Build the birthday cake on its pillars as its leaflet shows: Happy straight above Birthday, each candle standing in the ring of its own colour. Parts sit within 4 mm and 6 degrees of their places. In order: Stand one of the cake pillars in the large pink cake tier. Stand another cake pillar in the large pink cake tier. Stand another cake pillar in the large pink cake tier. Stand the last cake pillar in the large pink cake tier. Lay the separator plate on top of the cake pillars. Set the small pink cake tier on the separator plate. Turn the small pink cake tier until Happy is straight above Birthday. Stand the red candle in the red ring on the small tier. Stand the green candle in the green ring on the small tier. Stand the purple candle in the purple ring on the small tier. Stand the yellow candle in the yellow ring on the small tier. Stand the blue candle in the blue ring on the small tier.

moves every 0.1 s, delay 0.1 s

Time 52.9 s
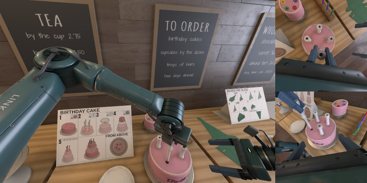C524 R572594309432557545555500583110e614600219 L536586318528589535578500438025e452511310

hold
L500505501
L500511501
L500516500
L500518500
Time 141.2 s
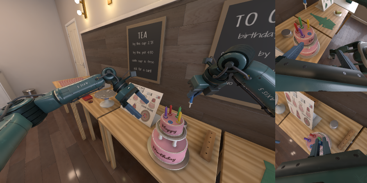C524 R559549347492580559599500514011e609552278 L507560337573563475467501406110e408547310

R460523498500494500500
R478539499
R492542499
R498533499
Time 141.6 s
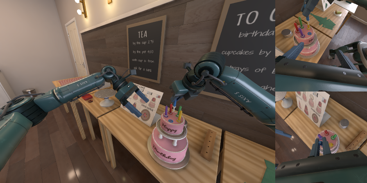C524 R542556347487580558598500522011e603553282 L507558337573563475467501406110e408547310

R500518500
R500507500
R500501500499499500500
hold
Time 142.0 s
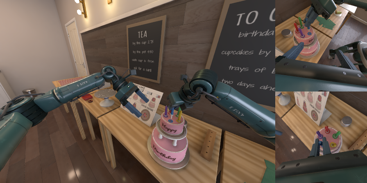C524 R541565347487580558598500522011e604558281 L507558337573563475467501406110e408547310

R500499500500500500500
hold
hold
R500504499501500500500
